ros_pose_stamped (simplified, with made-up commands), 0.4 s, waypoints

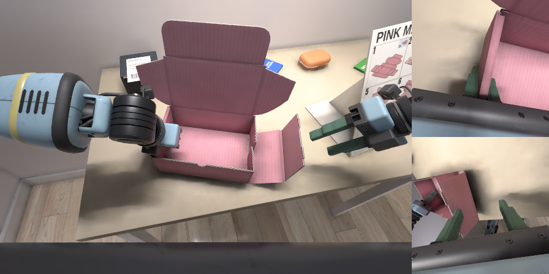R 432 -267 896, 9 62 -78, -12 -77 -63, 68. L 486 107 822, 40 -6 -91, -15 -99 0, 9. Base. Head 0 56. Camera 191 -1 1274, 56 0 -83, 0 -100 0
right_pose: {position: {x: 0.4323, y: -0.2669, z: 0.8956}, orientation: {x: -0.940, y: 0.072, z: -0.023, w: 0.332}}
right_gripper: {position: 0.0676}
left_pose: {position: {x: 0.4855, y: 0.1072, z: 0.8217}, orientation: {x: 0.975, y: -0.075, z: 0.207, w: 0.015}}
left_gripper: {position: 0.0093}
base: {forward: 0.0000, left: 0.0000, turn_left: 0.000}
head: {pan: -0.001, tilt: 0.976}

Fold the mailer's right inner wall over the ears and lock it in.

right_pose: {position: {x: 0.4400, y: -0.2314, z: 0.8571}, orientation: {x: -0.920, y: 0.071, z: -0.035, w: 0.383}}
left_pose: {position: {x: 0.4878, y: 0.1092, z: 0.8023}, orientation: {x: 0.974, y: -0.076, z: 0.212, w: 0.016}}
left_gripper: {position: 0.0080}
base: {forward: -0.0001, left: 0.0001, turn_left: 0.000}
head: {pan: 0.001, tilt: 0.977}
